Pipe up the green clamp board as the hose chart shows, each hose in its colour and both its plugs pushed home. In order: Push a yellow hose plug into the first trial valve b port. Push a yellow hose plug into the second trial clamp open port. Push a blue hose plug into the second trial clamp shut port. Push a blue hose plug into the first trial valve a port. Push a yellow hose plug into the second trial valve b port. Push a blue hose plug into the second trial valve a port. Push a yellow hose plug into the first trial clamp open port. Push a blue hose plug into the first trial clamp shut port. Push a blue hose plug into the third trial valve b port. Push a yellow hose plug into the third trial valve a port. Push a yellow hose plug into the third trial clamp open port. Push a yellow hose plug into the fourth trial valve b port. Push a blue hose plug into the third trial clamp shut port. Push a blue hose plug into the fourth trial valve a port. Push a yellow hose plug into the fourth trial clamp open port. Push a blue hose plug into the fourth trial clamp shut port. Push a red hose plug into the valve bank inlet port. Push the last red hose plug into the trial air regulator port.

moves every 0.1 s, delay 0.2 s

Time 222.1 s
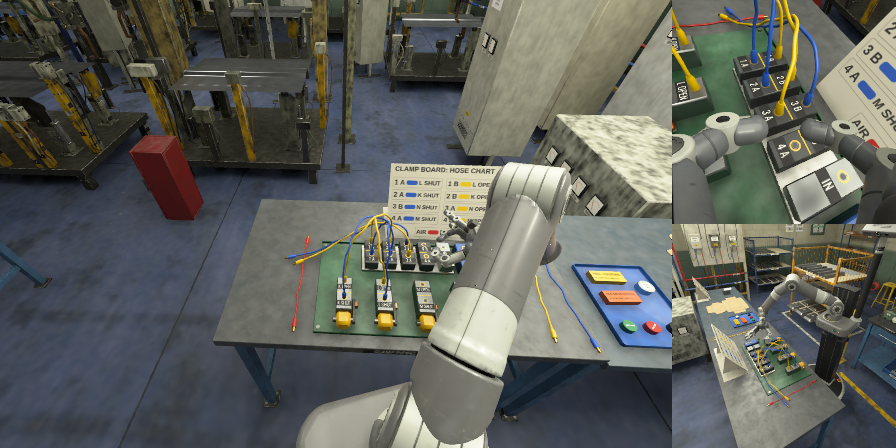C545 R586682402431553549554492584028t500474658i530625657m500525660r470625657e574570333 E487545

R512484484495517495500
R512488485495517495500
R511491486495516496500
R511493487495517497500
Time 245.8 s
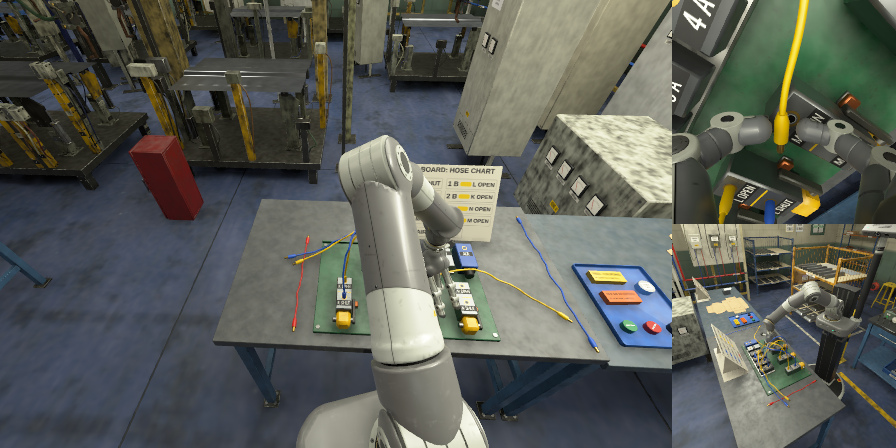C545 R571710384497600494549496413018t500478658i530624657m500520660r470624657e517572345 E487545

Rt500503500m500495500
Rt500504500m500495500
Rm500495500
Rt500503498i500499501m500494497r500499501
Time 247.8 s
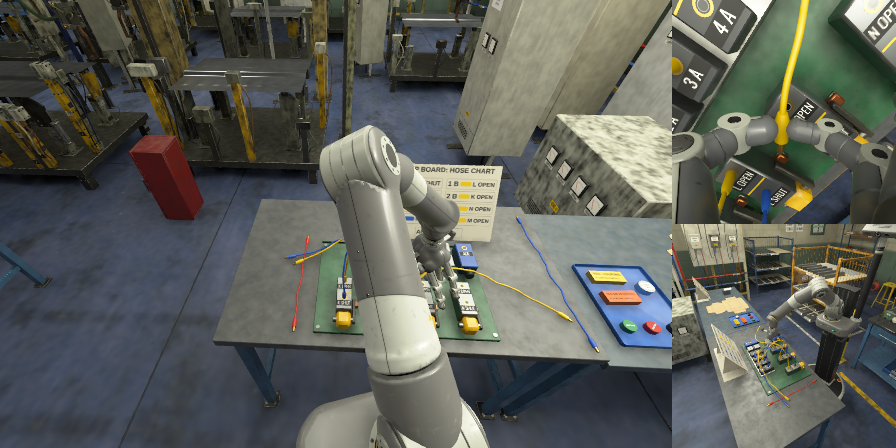C545 R573699385513599504553496416006t500483658i530609669m500512660r470609669e507563336 E487545

R502491501509495485500t500504498m500494497
R502493500509495485500
R502495501510495485500t500505498i500501500m500492496r500499500
R503497501510495486500i500499501r500499501
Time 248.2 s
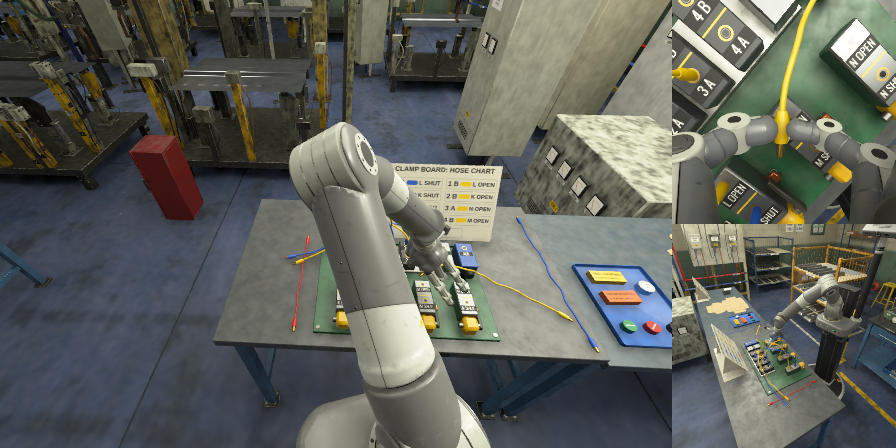C545 R574695385533592519559495419006t500483658i530615664m500512660r470615664e498559329 E487545

R504498500510495486500t500506497m500491495r500499501
R503500499510494486500t500507497i500499500m500490495r500499501e523490499
R502501500510494486500t500507496i500498501m500489494r500498501e517498505
R500503502511494486500
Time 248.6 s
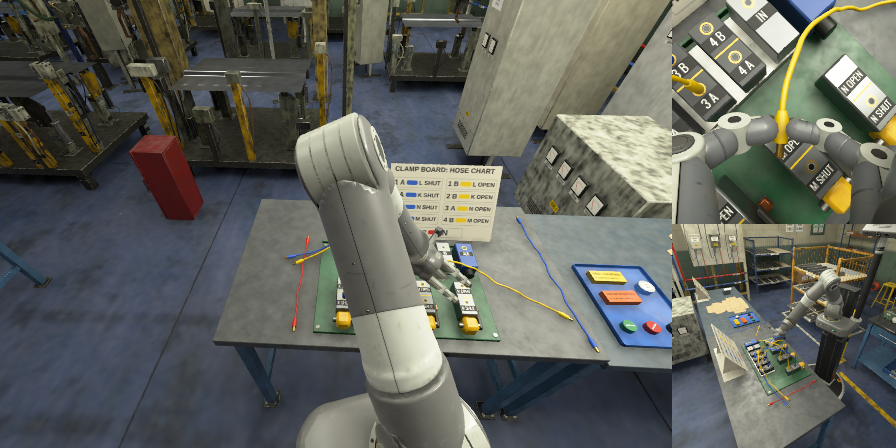C545 R576694386548581533563494423006t500483658i530614665m500512660r470615665e502555327 E487545

R501505502512495487500t500508496i500498502m500487493r500498501
R502507502511495488500
R502508501510495489500t500509495i500497502m500486492r500498502
R501509501509495491500t500510494i500498501m500485491r500498502
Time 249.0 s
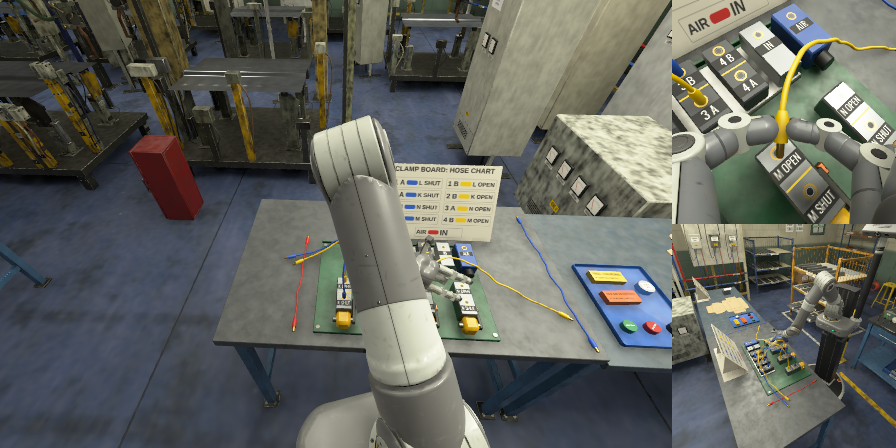C545 R577695387560562550569492428006t500483659i530613667m500512660r470612666e505560333 E487545

R501511500507496493500
R501513500505497494500t500511494i500498501m500484490r500498501
R501513500504498496500m500483490r500498501
R500508500
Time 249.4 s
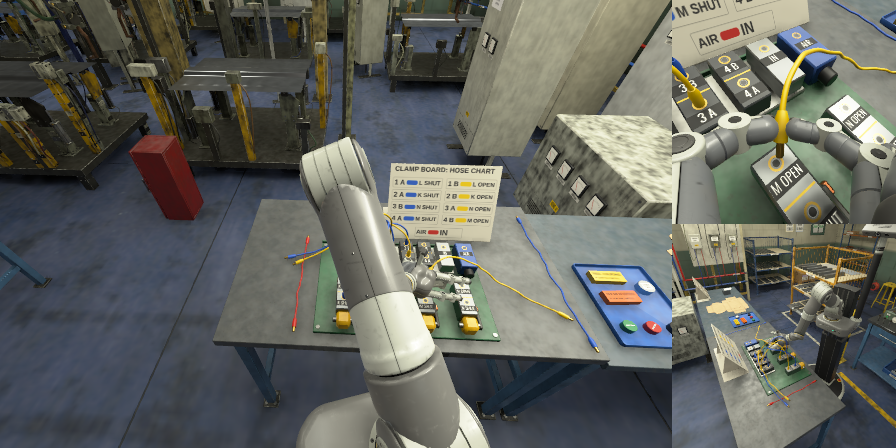C545 R578700387563549560572491431006t500483659i530610668m500512660r470610668e500573341 E487545

R501503500501500499500t500512493i500498501m500482489r500498501
Rt500513492i500498502m500481488r500498501
hold
Ri500497502m500480487r500498501
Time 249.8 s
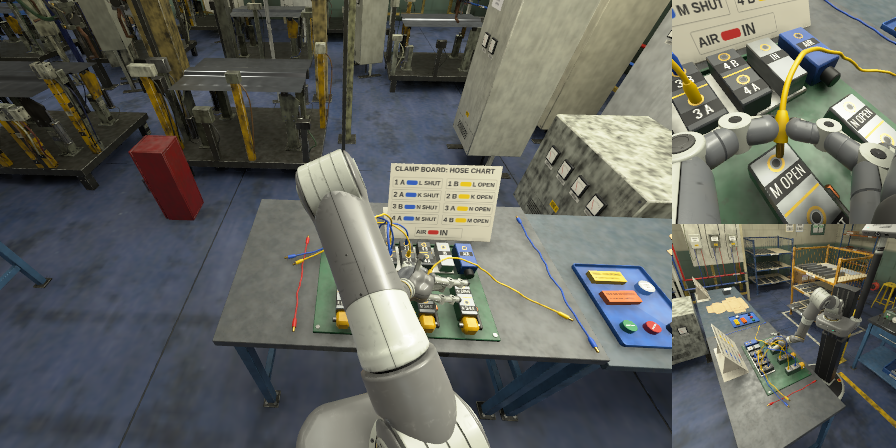C545 R578702387564547561572491432006t500483659i530608669m500512660r470607670e498577343 E487545

Rt500514491i500499500m500479486
R499498499499501501500m500478486r500497502
R499495498496502504500t500515491i500498501m500478485
R499494497493504507500
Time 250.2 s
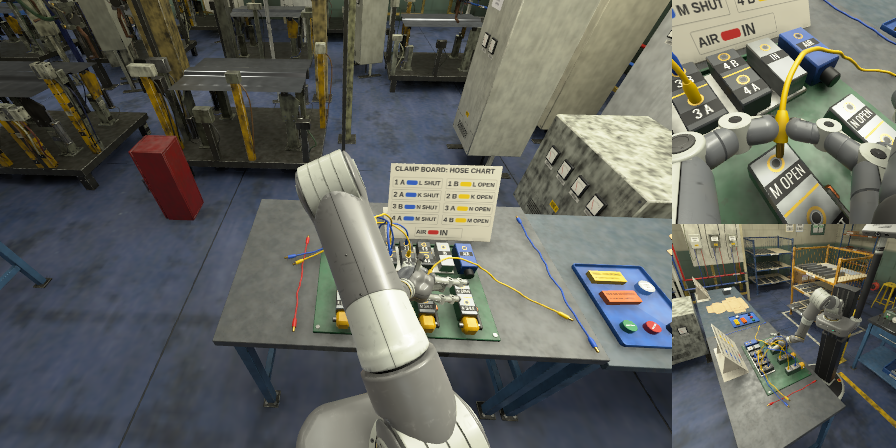C545 R578702387564547561572491431006t500483659i530606671m500512660r470605671e499576342 E487545

R500494496491506510500t500516490i500496502m500476484r500498501
R499494495490507512500
R499495494489508513500t500516489i500497501m500475483r500497501
R499496494489508513500
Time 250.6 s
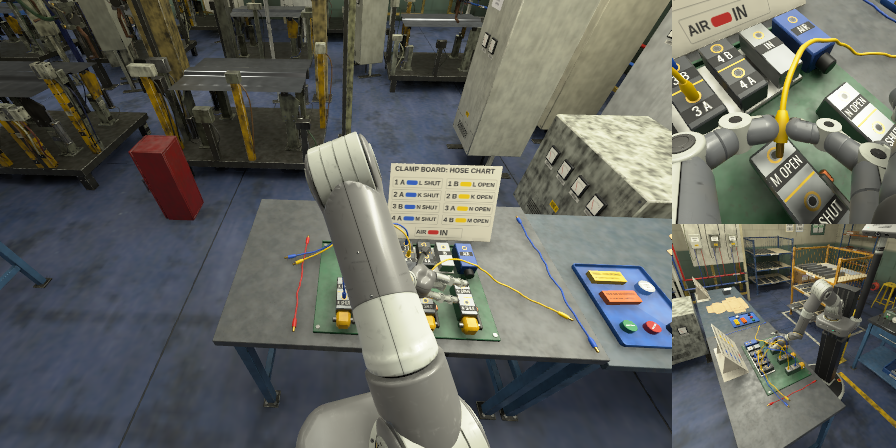C545 R577700385561563549567493427005t500483659i530602672m500512661r470603672e505563336 E487545

R499497494489508514500t500517488i500498501m500474481r500498501
R498498495489508514500
R498499496490507514500t500518488i500498501m500473481r500498501
R497500497492506514500t500519487i500498501m500472480r500498501e470514500
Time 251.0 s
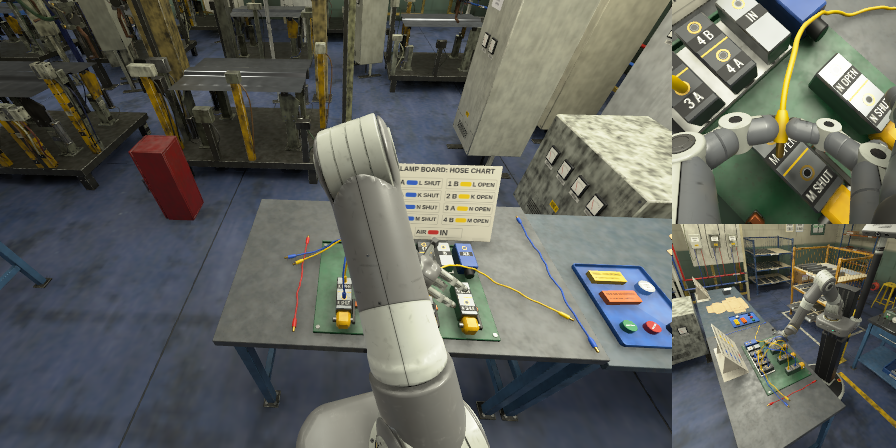C545 R576699382551581531559493420005t500483659i530600673m500512660r470600673e505556330 E487545

R498500496492507514500e478516504
R499500495491508514500i500498501m500471479r500498502e491513507
R500501493490508515500e506508510
R500503494491508515500t500520486i500497502m500470478r500497502
